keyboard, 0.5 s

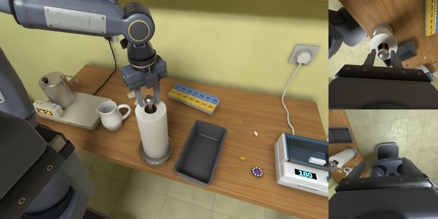R -115 190 20, 0 100 0, -37 0 -93, 110. L -65 393 412, 0 100 0, 87 0 50, 43. Camera 675, -3 73 68, 100 5 0

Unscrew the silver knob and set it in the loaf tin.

L> e60
